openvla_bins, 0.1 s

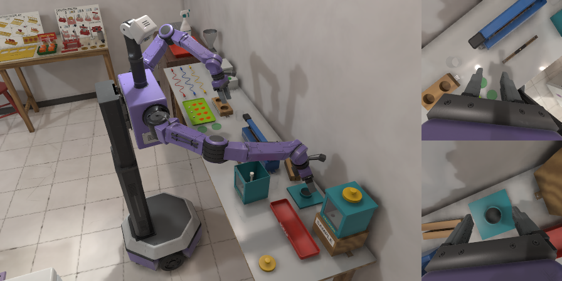R 436 184 1378, 43 68 58, 8 62 -78, 86. L 84 -224 1686, 33 84 44, -51 55 -66, 40. Base. Camera 1113, -4 -78 -62

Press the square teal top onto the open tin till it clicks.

128 128 128 128 128 128 233 128 128 128 128 128 128 109 128 128 128
